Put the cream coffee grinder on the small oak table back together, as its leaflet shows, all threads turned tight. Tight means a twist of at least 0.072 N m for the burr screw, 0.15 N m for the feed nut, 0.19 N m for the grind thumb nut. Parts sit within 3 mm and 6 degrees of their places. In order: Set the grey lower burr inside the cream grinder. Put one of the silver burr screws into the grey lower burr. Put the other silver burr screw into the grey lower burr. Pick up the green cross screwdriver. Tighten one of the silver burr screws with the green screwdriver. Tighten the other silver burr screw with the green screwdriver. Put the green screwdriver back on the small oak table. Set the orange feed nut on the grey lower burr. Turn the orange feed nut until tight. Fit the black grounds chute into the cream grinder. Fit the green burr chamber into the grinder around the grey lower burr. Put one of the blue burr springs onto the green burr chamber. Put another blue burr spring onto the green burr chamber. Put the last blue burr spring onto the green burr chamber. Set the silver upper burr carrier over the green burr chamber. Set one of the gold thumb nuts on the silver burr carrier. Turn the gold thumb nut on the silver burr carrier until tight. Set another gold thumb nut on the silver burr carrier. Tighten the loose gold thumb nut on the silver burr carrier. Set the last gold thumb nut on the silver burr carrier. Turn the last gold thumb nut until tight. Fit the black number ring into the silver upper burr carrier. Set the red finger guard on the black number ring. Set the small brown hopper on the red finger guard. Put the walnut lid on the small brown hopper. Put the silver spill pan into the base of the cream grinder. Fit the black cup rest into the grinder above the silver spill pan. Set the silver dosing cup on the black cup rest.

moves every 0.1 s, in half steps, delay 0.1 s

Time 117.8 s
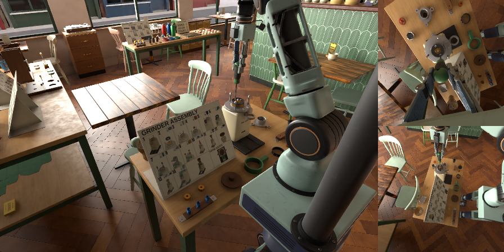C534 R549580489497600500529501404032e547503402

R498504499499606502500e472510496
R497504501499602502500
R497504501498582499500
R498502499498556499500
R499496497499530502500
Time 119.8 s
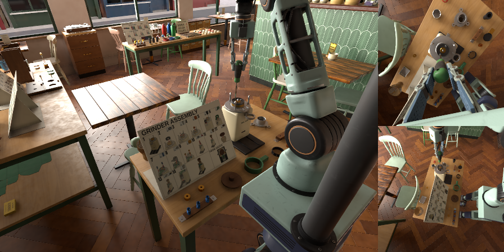C534 R549578489500600498600500499032e552502403

R502500501500396500500
R502498501500394500500
R500500500500396500500
R498500499500396500500
R498500499501396498500
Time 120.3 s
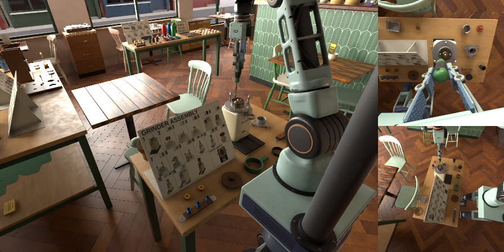C534 R550578489502600500554499584032e556501402

R500498500503394499500
R500498500500394500500
R500500500500396500500
R499500502500396500500
R500498500500400500500
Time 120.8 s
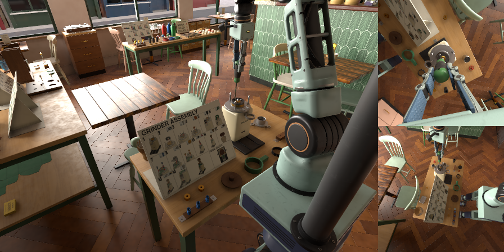C534 R549578489502600503458498591032e561499401

R502498501500420500500
R500500500500446500500
R500500500500472500500
hold
R500500500
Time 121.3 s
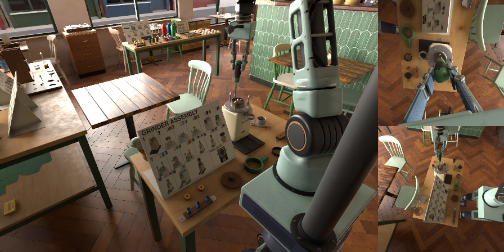C534 R550578489500600504416498555032e564498400

R500500500500500500500
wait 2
R500502500
R500504500
R500508500
R501512498500502500500
R501510498500520500500
R500506500500542500500
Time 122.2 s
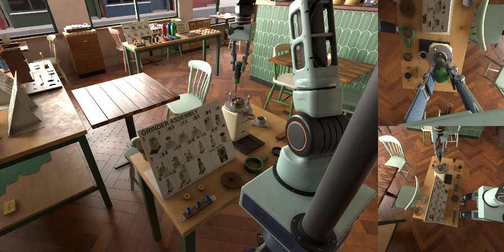C534 R550580489500600504417498555032e564499401

R500504500499570502500
R500506500499594502500e477504501
R498506499500604500500
R496506500500606500500
R497506501500606500500
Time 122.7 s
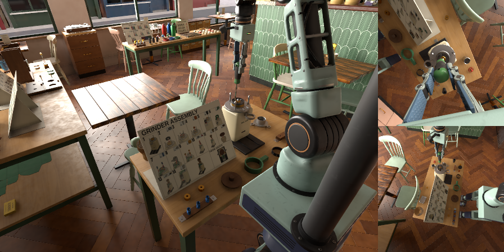C534 R550580489502600503472498596032e560499401

R500506500500606500500
R500506500500606500500
R500506500500608500500
R499506502500608500500
R497504501500608500500
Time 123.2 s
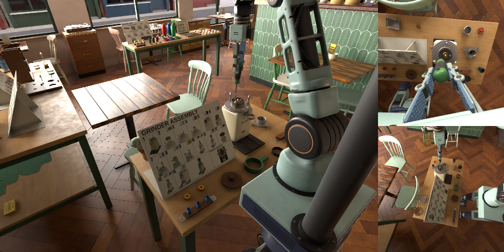C534 R550580489502600500566498575032e555501402

R498504499500608500500
R500504500500606500500
R499504502500606500500
R499504502498606499500
R497504501498606499500
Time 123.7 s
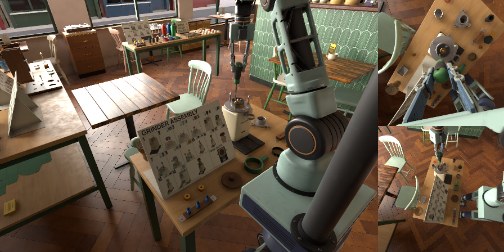C534 R549580489500600498599500483032e551502403

R498504499500606500500e476506498
R500504500500606500500
R500504500500608500500
R499504502498608499500
R500504500498608499500
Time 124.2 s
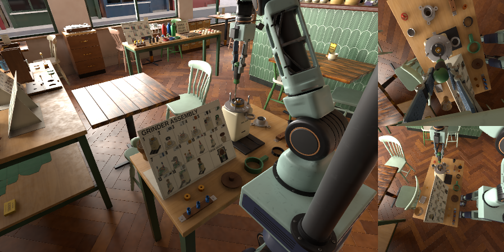C534 R549580489497600499539500408032e546504402

R500504500500606500500
R500504500500602500500
R500504500497580501500
R500502500497556501500
R498496499500530500500
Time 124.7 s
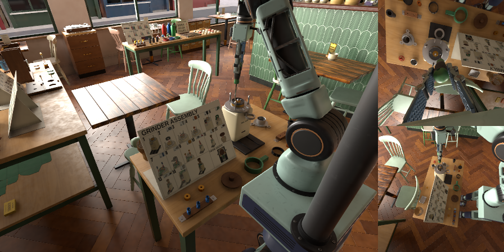C534 R550580489497600501449499414032e541505402

R498488499500506500500
R498486499500482500500
R500494500499458502500
R500498500500430500500
R503500499500408500500
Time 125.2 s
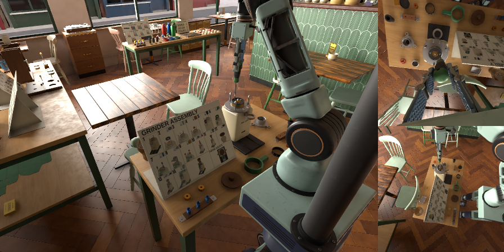C534 R549578489496600501452499412032e542505401

R499500497500396500500e515498506
R498498499500396500500
R500498500500396500500
R500500500500394500500
R501500498500396500500
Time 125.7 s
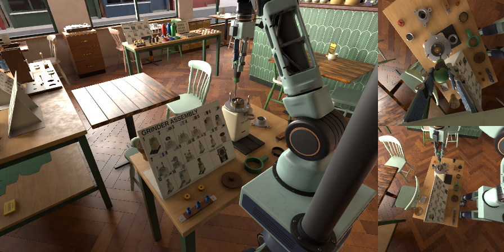C534 R549578489498600498544500410032e547504403

R501500498500396500500
R500500500500396500500
R502500501500394500500
R502498501500394500500
R501498498500396500500
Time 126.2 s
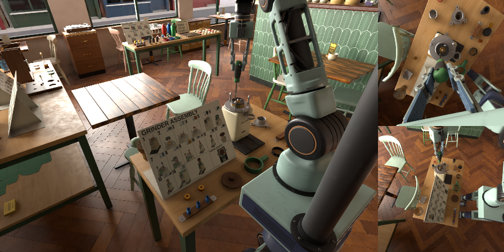C534 R549578489501600498599499489032e551502403

R500500500500396500500
R500500500500394500500
R500500500500396500500
R500500500500396500500
R500500500500396500500
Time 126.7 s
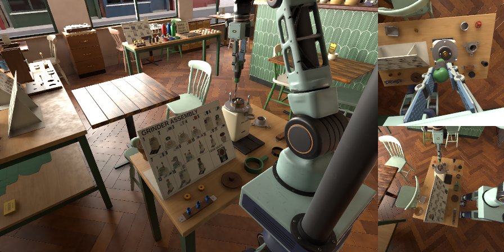C534 R549578489502600500562499579032e556501402

R502498501500396500500e509494496
R502498501500396500500
R498500499501394498500
R500500500501394498500
R500498500500400500500
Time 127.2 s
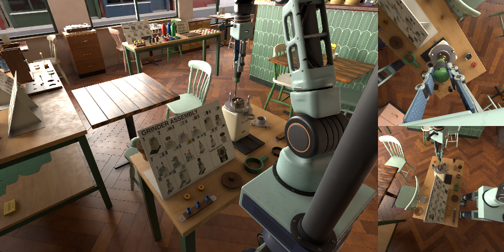C534 R549578489502600503467498594032e560499401

R500500500500420500500
R500500500500444500500
R500500500500472500500
hold
hold
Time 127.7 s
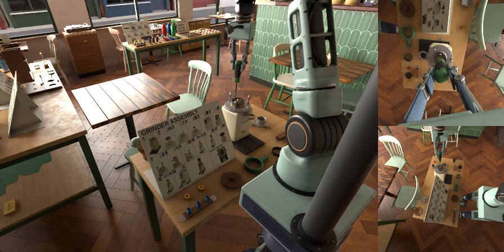C534 R550578489501600504417498555032e563498400

R498500499500500500500
hold
hold
R500502500
R500508500
R500512500500502500500
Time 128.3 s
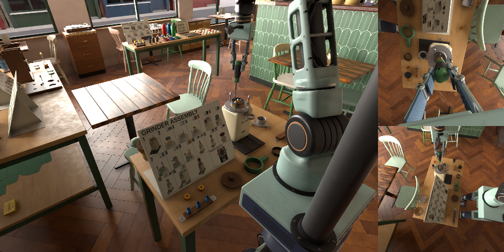C534 R549579489501600504416498555032e563498400

R500508500500520500500
R499506502500542500500
R499504502500570500500
R500504500500594500500
R500504500500604500500
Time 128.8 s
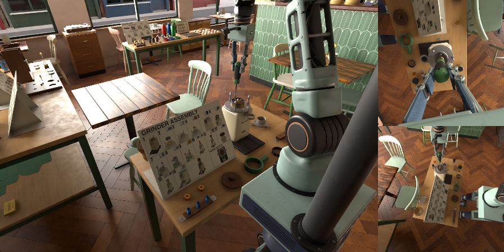C534 R549580489502600503437498578032e562499401

R500504500500606500500
R500504500500606500500
R500504500500608500500
R500504500500606500500
R500504500500604500500
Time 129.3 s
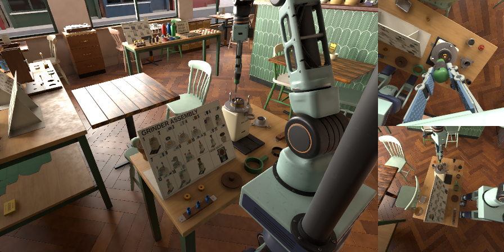C534 R549580489503600501533498595032e557500402

R500504500500606500500
R500504500500606500500e478508504
R500504500500606500500
R498504499500606500500
R498504499500606500500
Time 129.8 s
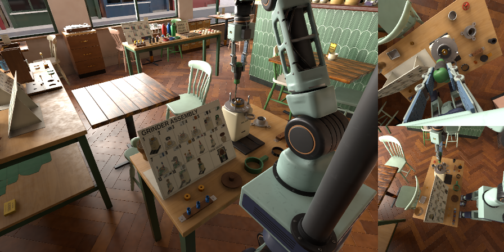C534 R549580489501600498597499523032e552502403

R500504500500608500500
R500504500500608500500
R500504500500606500500
R500504500500606500500
R500504500500606500500
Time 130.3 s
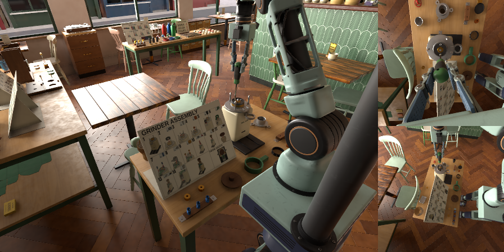C534 R549580489498600498572500430032e548503403

R498504499500606500500
R498504499499606502500e472508496
R500504500499606502500
R499504502498602499500
R498504499498582499500
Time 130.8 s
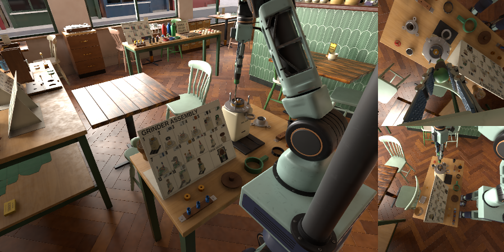C534 R549580489496600501479500402032e542505401

R498502499500556500500
R501496498500530500500
R500488500499506502500
R500486500497480501500
R501494498500458500500
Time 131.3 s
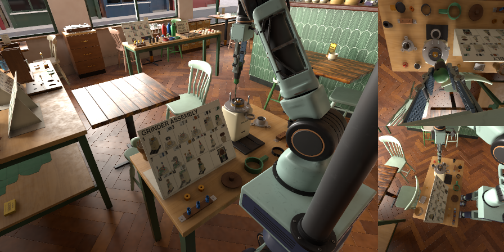C534 R549579489496600502439500421032e540505401

R500500500500430500500
R500498500500406500500
R502498501500398500500
R501500498500396500500
R500500500500396500500
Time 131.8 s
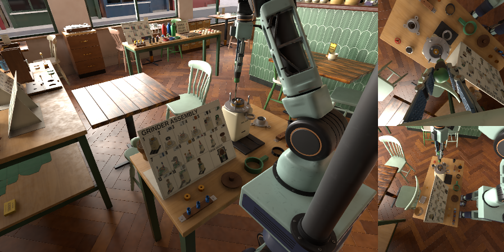C534 R549578489497600499505500400032e545504402

R500500500500396500500
R500500500500394500500
R500498500500396500500
R500498500500396500500
R500500500500394500500e509498500
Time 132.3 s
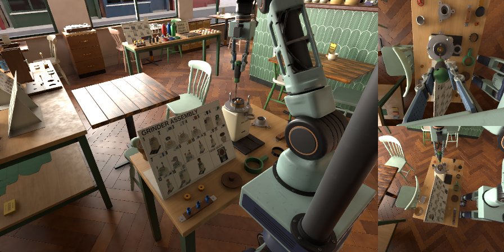C534 R549578489499600498587500451032e550503403

R500500500500394500500
R500500500500396500500
R502500501500394500500
R500500500500394500500
R500498500500396500500
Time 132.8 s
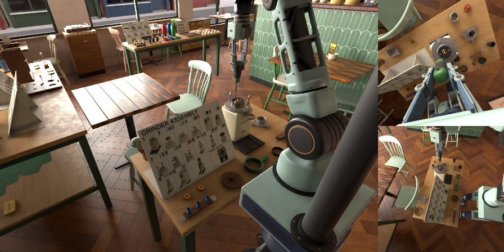C534 R549579489502600499588499548032e554502403

R501498498500396500500
R500500500500396500500
R500500500500396500500
R500500500500394500500
R500500500500394500500
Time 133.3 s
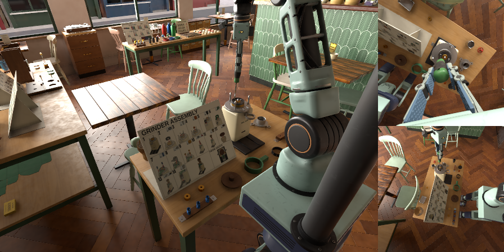C534 R549578489502600501507498600032e559500401

R500500500500394500500
R500498500500400500500
R500498500500420500500
R500500500500444500500
R500500500500472500500
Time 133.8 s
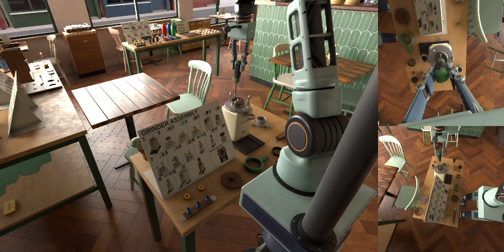C534 R550578489501600503424498565032e563499401

R500500500500492500500
hold
hold
R499502502
R501504503
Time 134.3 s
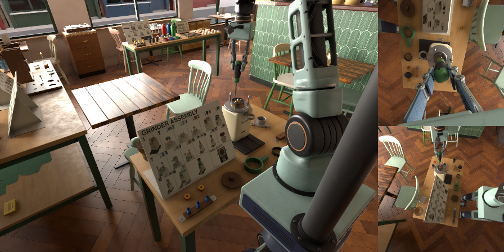C534 R549579489501600504416499555032e564499401

R501508503
R502510501500502500500
R500508500500520500500
R498506499502542501500
R500504500502570501500
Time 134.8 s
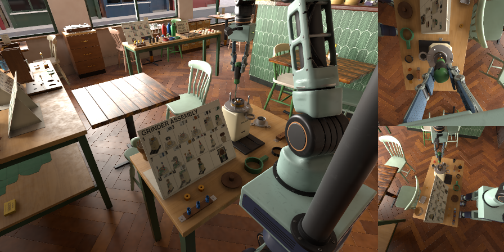C534 R550580490501600503423499564032e563499401

R500504500500594500500e477504501
R499504502500606500500
R500504500500608500500
R501504498502606501500
R501504498502606501500
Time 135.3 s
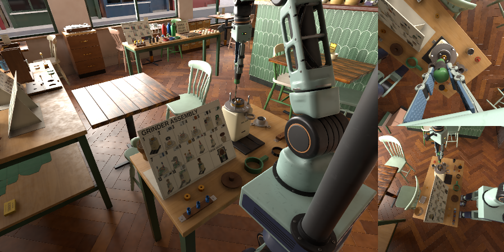C534 R550580489503600501502499600032e559500402

R498504499500608500500
R497504501500604500500
R500504500500584500500
R500504500500562500500
R500504500500556500500
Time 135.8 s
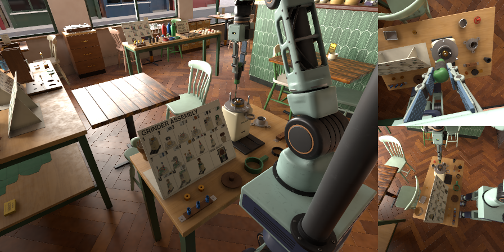C534 R550580489502600499579499561032e555501403

R498504499500554500500
R498504499500552500500
R500504500500552500500
R500504500500554500500
R500504500500550500500
